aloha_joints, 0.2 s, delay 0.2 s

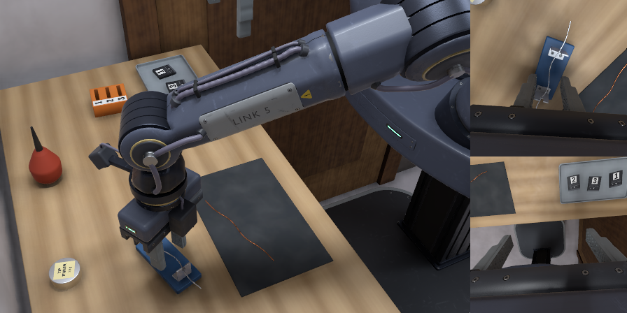R joints -21 21 3 95 -20 73 31, 430 -114 234, 0 0 -100, 0 -100 0, 110. L joints -2 63 9 54 -30 68 -39, 638 151 40, 0 -1 -100, -85 -53 1, 35. Torso joints 485. Camera 728 575 631, -30 -66 -69, -91 41 1
[-0.027, 1.105, 0.161, 0.948, -0.526, 1.185, -0.689, 0.32, -0.360, 0.364, 0.059, 1.663, -0.356, 1.280, 0.548, 1.00, 0.485]

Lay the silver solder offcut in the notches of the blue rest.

[-0.046, 1.040, 0.167, 0.955, -0.513, 1.246, -0.691, 0.32, -0.360, 0.364, 0.059, 1.664, -0.356, 1.280, 0.548, 1.00, 0.485]
